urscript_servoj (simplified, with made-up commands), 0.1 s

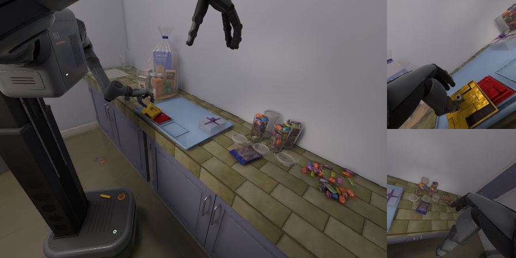R joints 81 78 -44 97 -98 88 -143, 566 -205 1292, 1 0 -100, 100 0 1, 96, tips 17 -11 123, 29 104 124, 6 105 125, -18 105 121. L joints -26 72 -45 125 -47 -72 124, 356 347 857, 40 23 -89, -76 -46 -46, 35, tips 17 -21 123, 26 -72 124, 6 -73 124, -13 -40 66. Torso joints 716. Base. Camera 423 -712 1345, 19 82 -54, 98 -17 8
right: servoj([1.4104, 1.3694, -0.7720, 1.6899, -1.7168, 1.5330, -2.4985])
right: rq_move(0)
right: set_thumb([0.017, -0.011, 0.123])
right: set_index([0.029, 0.104, 0.124])
right: set_middle([0.006, 0.105, 0.125])
right: set_ring([-0.018, 0.105, 0.121])
left: servoj([-0.4561, 1.2640, -0.7844, 2.1876, -0.8270, -1.2509, 2.1582])
left: rq_move(161)
left: set_thumb([0.017, -0.021, 0.123])
left: set_index([0.026, -0.072, 0.124])
left: set_middle([0.006, -0.073, 0.124])
left: set_ring([-0.013, -0.040, 0.066])
set_torso([0.716])
set_base([0.000, 0.000, 0.0000])

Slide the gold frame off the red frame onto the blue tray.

right: servoj([1.4099, 1.3702, -0.7717, 1.6906, -1.7165, 1.5327, -2.4985])
right: set_middle([0.006, 0.104, 0.125])
left: servoj([-0.4428, 1.2432, -0.7927, 2.1576, -0.8343, -1.2371, 2.1600])
left: rq_move(160)
left: set_index([0.026, -0.073, 0.124])
left: set_middle([0.006, -0.074, 0.124])
left: set_ring([-0.013, -0.040, 0.067])
